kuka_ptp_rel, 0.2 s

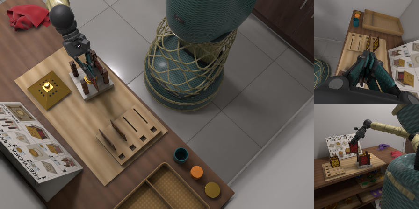R joints 106 44 98 102 117 63 -16, 751 -21 265, 18 67 -72, 97 -25 0, 3. Torso joints 484. Camera 1115 534 1506, -32 -21 -92, -65 76 6

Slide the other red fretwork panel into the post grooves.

PTP_REL {A1 0.29, A2 3.70, A3 0.78, A4 0.10, A5 1.54, A6 1.62, A7 -1.48}
GRIP(0.0)
